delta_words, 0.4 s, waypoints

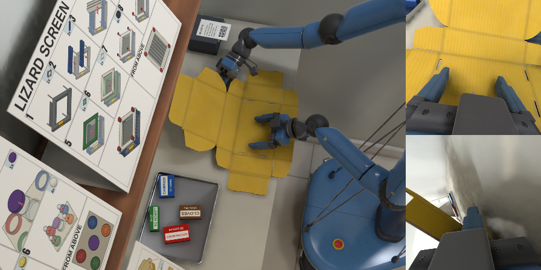R -8 1603 1009, -55 43 -72, 26 90 35, 0. L 131 1605 846, -81 55 20, 23 0 97, 94. Base. Camera 2506, -3 89 46, 100 3 0

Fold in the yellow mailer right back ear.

R right 14 up 46 near 8 tipaway 3 ccw 15 tipright 2 open 1 L right 1 down 11 near 3 tipright 1 B500500500
